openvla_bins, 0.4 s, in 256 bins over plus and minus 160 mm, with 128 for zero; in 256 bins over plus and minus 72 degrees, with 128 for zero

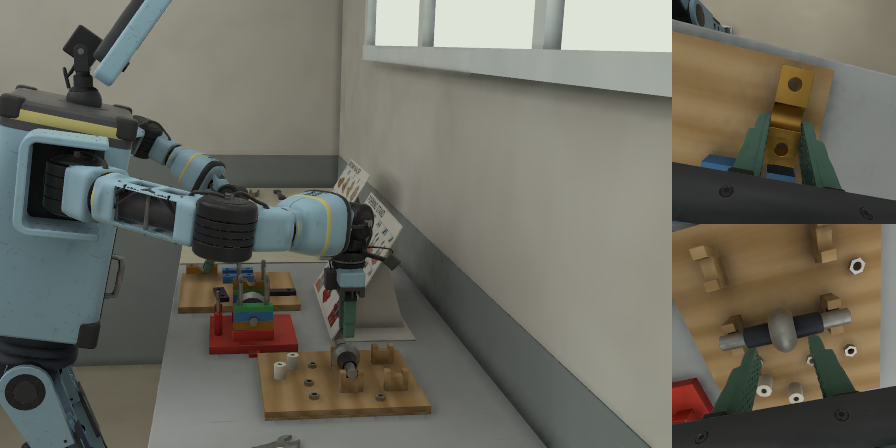R 20 197 1561, -3 98 20, 14 20 -97, 47. L -352 118 2227, -35 92 16, -14 -22 96, 28. Base. Camera 648, 3 -98 -22

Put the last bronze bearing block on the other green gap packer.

128 128 128 128 128 128 109 137 118 51 128 128 128 37 128 128 128
